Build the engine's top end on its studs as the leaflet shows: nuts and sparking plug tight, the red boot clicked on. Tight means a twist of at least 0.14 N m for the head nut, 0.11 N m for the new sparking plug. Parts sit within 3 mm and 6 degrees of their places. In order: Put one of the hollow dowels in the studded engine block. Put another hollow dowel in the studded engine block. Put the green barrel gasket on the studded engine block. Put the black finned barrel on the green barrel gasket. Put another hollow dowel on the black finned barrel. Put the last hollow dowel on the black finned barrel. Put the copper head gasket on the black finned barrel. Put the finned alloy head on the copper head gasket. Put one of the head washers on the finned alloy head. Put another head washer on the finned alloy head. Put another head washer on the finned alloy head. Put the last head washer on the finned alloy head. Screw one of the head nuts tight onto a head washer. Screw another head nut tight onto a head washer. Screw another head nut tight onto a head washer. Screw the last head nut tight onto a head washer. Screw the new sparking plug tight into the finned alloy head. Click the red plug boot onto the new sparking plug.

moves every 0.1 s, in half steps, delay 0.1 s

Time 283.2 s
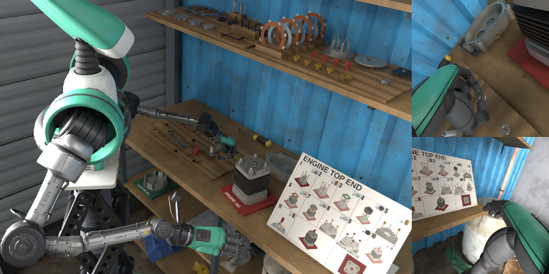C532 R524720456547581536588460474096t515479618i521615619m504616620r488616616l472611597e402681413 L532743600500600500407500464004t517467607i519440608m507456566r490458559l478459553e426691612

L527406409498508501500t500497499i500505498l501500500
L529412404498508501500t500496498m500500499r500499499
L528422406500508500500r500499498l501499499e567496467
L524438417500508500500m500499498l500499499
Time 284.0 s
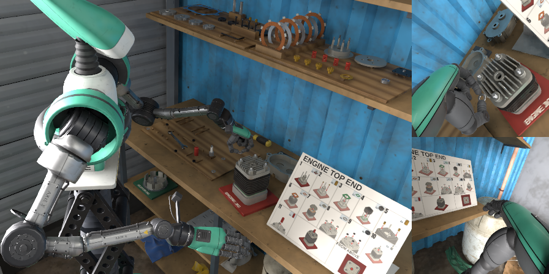C532 R524720456547581536588460474096t515479618i521615619m504616620r488616616l472611597e402681413 L541713566500600500404501473005t517468607i518441608m507455565r490458558l478459553e446691600

L500498497500502500500
hold
hold
L502508496500500497500
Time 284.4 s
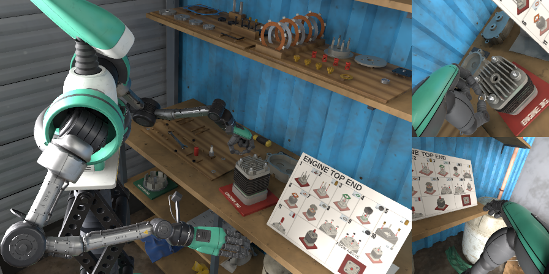C532 R524720456547581536588460474096t515479618i521615619m504616620r488616616l472611597e402681413 L542713565500600500403500474005t517468607i518441608m507455565r490457558l478459552e447691599

L504516492
L504520492502500499500
L502518493502500499500
L502512496
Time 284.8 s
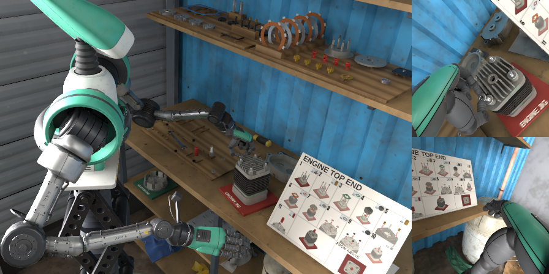C532 R524720456547581536588460474096t515479618i521615619m504616620r488616616l472611597e402681413 L542716563501600501403501474005t517468607i518441608m507455565r490457558l478459552e447691598

hold
hold
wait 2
L497500500
L497502500
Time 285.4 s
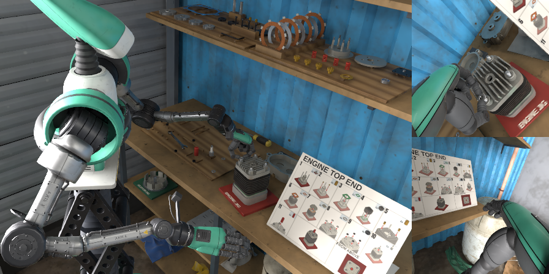C532 R524720456547581536588460474096t515479618i521615619m504616620r488616616l472611597e402681413 L543717563502600501403502474005t517468607i518441608m507455565r490457558l478459552e446692598

L500506500
L501510502
L501512502
L500510500
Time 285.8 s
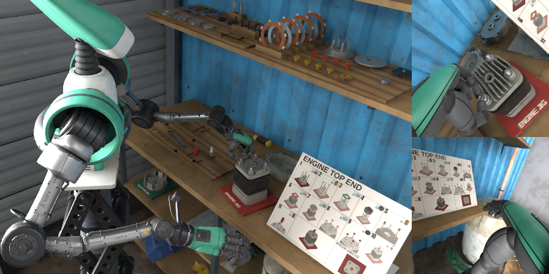C532 R524720456547581536588460474096t515479618i521615619m504616620r488616616l472611597e402681413 L542718563501600501403502474005t517468607i518441608m507455565r490457558l478459552e446692598

L500504500
Li501505497m500500499r500500499
hold
hold
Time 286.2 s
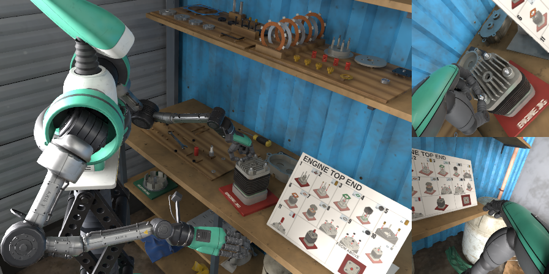C532 R524720456547581536588460474096t515479618i521615619m504616620r488616616l472611597e402681413 L542720563502600501403502474005t517468607i518441608m507455564r490457557l478459552e446692598

Lt500498499i501503498
Lt500499500i500501500
Lt500501500i500499500m500500501
Lt500502500i499498500
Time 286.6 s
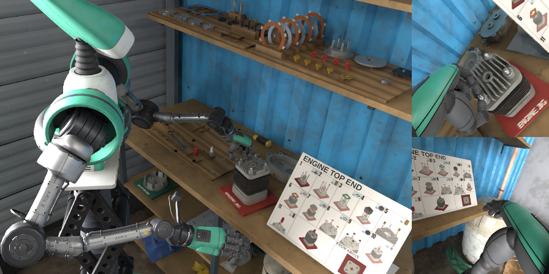C532 R524720456547581536588460474096t515479618i521615619m504616620r488616616l472611597e402681413 L543720563502600501403502474005t517468607i518441608m507455564r490457557l478459552e446692598

Lt500503500i499497500
Lt500504500i499494500m500501504r500500503l500501503
Lt500502500m500500506r500500504l500501504
Lm500500506r500500504l500501503
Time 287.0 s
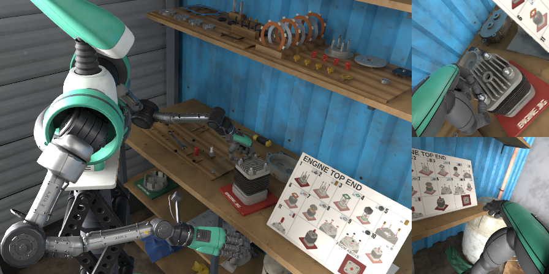C532 R524720456547581536588460474096t515479618i521615619m504616620r488616616l472611597e402681413 L542720563502600501403502474009t517471607i518437608m507456566r490457558l478459553e446692598

Lm500500505r500503504l500500502
Lr500502504l500500502
hold
Lm500500501r500500502l501500502
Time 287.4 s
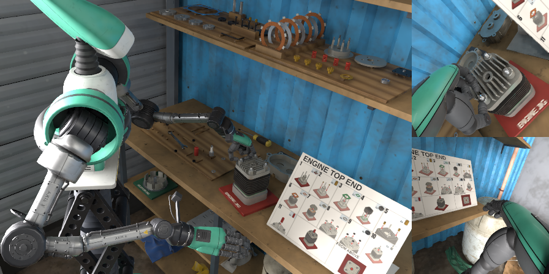C532 R524720456547581536588460474096t515479618i521615619m504616620r488616616l472611597e402681413 L543720563502600501403502474012t517472607i517434608m507456573r490460564l478460557e446692598

hold
L500494500
L500480500l500501501
L497474505t500503499i500498499
L492484512
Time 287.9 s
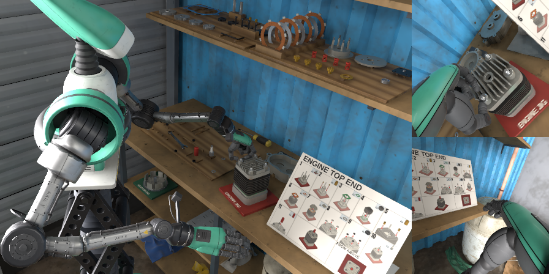C532 R524720456547581536588460474096t515479618i521615619m504616620r488616616l472611597e402681413 L542718563501600501403502474012t517472607i517434608m507456574r490460566l479460559e446692598

L481500527i500498500
L469510547500502500500
L458524565
L448544578498504501500
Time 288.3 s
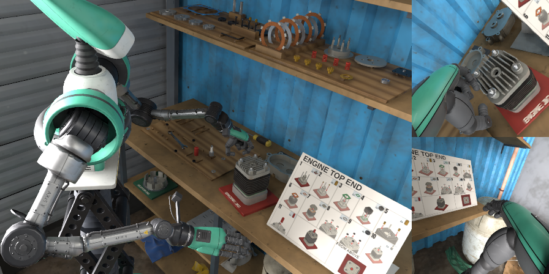C532 R525720456547581536588460474096t515479618i521615619m504616620r488616616l472611597e402681413 L539717569502600501403502474016t517474606i517432608m507456574r490460566l478461559e442692602

L445564581
L447582579500504503500
L451592573e429482540
L455594567498502501500
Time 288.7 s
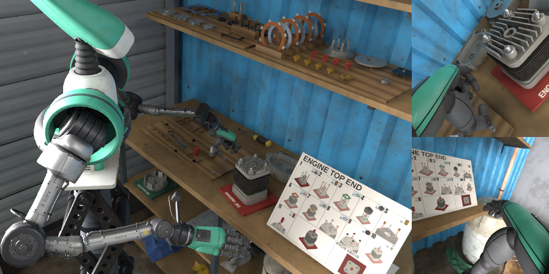C532 R524720456547581536588460474096t515479618i521615619m504616620r488616616l472611597e402681413 L528730585501600500403501477016t517475606i517431608m507456574r490460566l478461559e425690613

L460588561498502501500
L468576548
L477558532
L487538519
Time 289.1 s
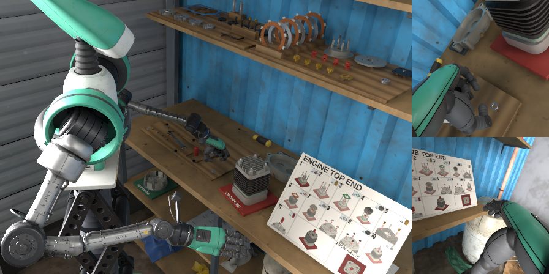C532 R524720456547581536588460474096t515479618i521615619m504616620r488616616l472611597e402681413 L519750599500600500402500478016t517475606i517431608m507456574r490460566l478461559e414687618

L495520507
L498508501
hold
hold
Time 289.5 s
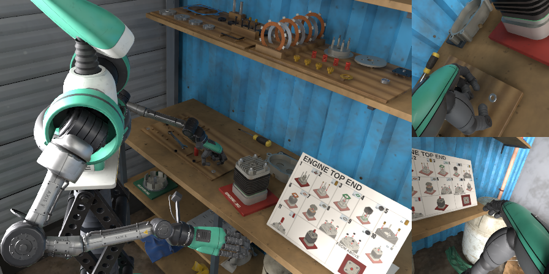C532 R524720456547581536588460474096t515479618i521615619m504616620r488616616l472611597e402681413 L518754600500600500402500478016t517475606i517431608m507456574r490460566l478461559e413688617

L502506496
L504512489500502500500
L504522486
L504528486
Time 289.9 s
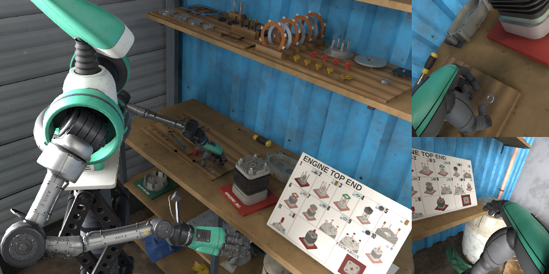C532 R524720456547581536588460474096t515479618i521615619m504616620r488616616l472611597e402681413 L518756599500600500402500479016t517475606i517431608m507456574r490460566l478461559e414689616

L504524492
L502516499
L500508500
hold
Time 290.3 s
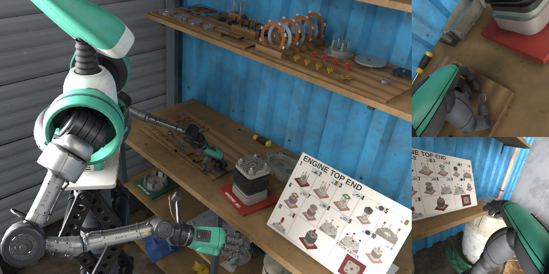C532 R524720456547581536588460474096t515479618i521615619m504616620r488616616l472611597e402681413 L519760598500600500402500479016t517475606i517432607m507456574r490460566l478461559e415691614

hold
L499502498
L499504498
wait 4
Lt500495501i500504501
hold
Lt500496500i500505500
